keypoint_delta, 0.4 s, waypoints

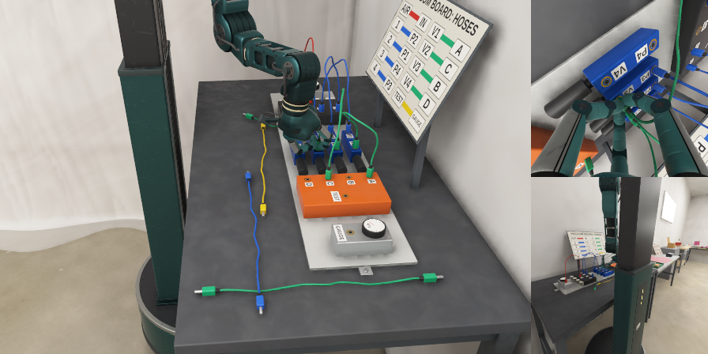R 122 587 1055, 41 80 45, 66 -59 46, 4, tips 0 -1 145, 12 7 152, -14 8 151. Base. Camera 647, 0 54 84, 100 0 0

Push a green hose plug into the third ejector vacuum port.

R499490498496503498503496503t500495501i502501499m498501499
